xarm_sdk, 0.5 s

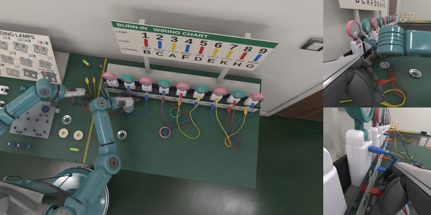R 692 -278 34, 57 -1 -82, 0 -100 1, 18, tips 17 24 106, 17 71 107, 6 44 74. L 564 -99 104, -40 -46 -79, -76 65 1, 1, tips 18 -35 106, 18 -58 108, 6 -45 66. Base. Camera 349 -532 1357, 24 6 -97, 26 -97 1
right.set_servo_cartesian([692.1, -278.3, 33.9, 179.4, -35.0, 0.2])
right.set_gripper_position(160)
right.move_thumb(17.0, 24.4, 106.3)
right.move_index(16.7, 71.2, 107.4)
right.move_middle(6.5, 43.7, 74.1)
left.set_servo_cartesian([564.0, -99.4, 104.4, 179.5, -37.7, -130.2])
left.set_gripper_position(12)
left.move_thumb(17.8, -35.0, 106.0)
left.move_index(18.3, -58.1, 107.7)
left.move_middle(6.4, -44.6, 65.8)
base.move(0.0, 0.0, 0.0)

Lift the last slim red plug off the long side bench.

right.set_servo_cartesian([678.2, -280.5, 28.7, 179.9, -34.4, 4.6])
right.set_gripper_position(155)
right.move_thumb(16.8, 24.8, 106.9)
right.move_index(16.7, 70.8, 107.4)
right.move_middle(6.5, 43.1, 74.2)
left.set_servo_cartesian([564.1, -99.5, 104.3, 179.5, -37.7, -130.2])
left.set_gripper_position(0)
left.move_thumb(18.0, -38.0, 104.9)
left.move_index(18.4, -55.2, 106.0)
left.move_middle(6.4, -44.6, 65.7)
base.move(0.1, -0.1, 0.0)
